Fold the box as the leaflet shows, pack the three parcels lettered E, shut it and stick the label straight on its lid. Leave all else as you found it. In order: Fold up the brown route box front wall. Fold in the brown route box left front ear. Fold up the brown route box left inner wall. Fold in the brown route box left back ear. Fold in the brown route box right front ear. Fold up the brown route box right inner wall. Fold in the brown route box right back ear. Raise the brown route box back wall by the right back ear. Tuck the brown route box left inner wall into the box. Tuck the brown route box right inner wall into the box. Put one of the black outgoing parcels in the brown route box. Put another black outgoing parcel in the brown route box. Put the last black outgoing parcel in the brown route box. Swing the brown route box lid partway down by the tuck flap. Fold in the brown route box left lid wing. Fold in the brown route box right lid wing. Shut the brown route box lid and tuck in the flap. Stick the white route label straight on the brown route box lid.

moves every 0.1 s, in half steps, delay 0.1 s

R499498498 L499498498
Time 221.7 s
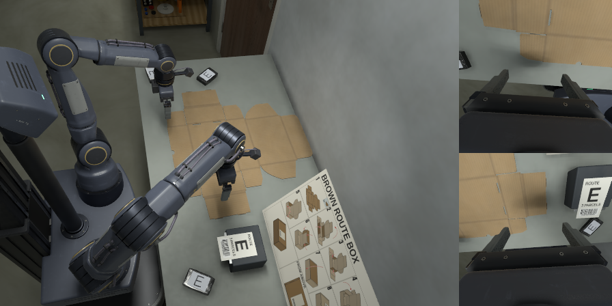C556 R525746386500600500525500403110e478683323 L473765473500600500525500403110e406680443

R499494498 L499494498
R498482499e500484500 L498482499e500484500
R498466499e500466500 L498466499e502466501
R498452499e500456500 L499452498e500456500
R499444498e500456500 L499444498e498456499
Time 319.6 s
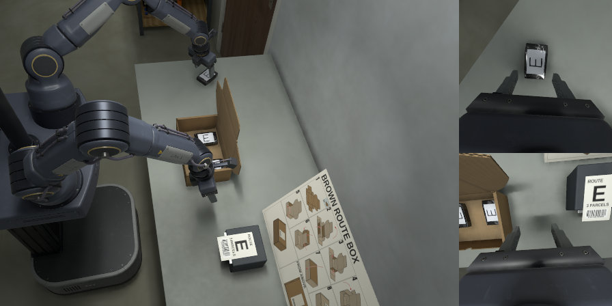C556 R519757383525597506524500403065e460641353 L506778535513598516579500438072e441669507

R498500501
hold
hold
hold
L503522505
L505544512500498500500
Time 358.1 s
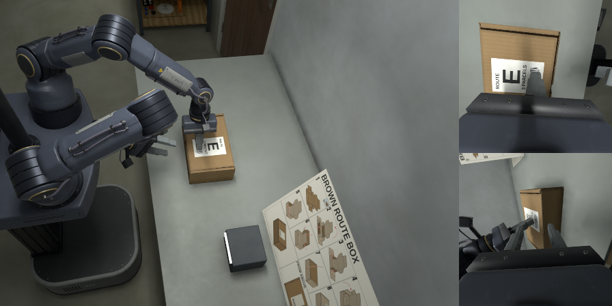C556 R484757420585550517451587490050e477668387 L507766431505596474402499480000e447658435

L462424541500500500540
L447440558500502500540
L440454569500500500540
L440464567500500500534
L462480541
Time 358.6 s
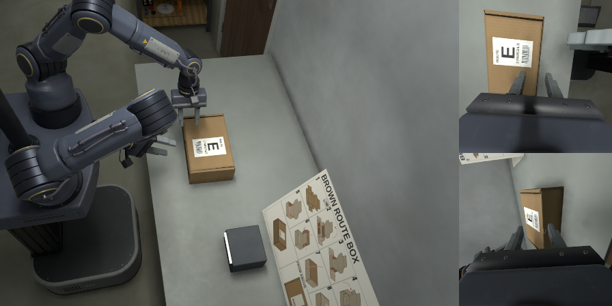C556 R483757420585550517451587490050e477668387 L495750444505596474402500480048e436643441

L483492516
hold
hold
hold
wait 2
R498500501 L501498498
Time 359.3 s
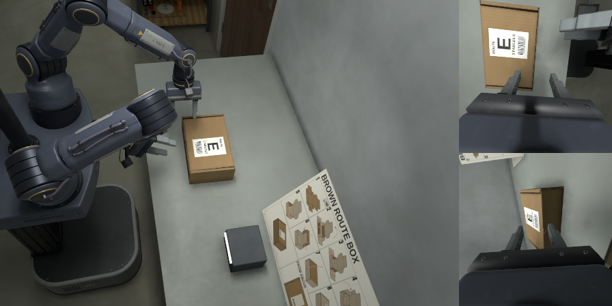C556 R483757420585550517451587490050e477668387 L492748448505596474402500481060e433640444

hold
hold
hold
hold
hold
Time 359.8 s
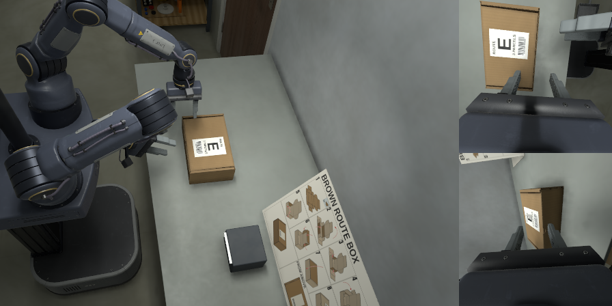C556 R483757421585550517451587490050e477668387 L492748448505596474402500481060e433640444

hold
hold
hold
hold
hold
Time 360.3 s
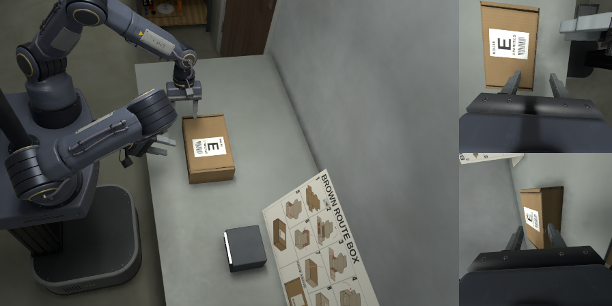C556 R483757421585550517451587490050e477668387 L492748448505596474402500481060e433640444

done
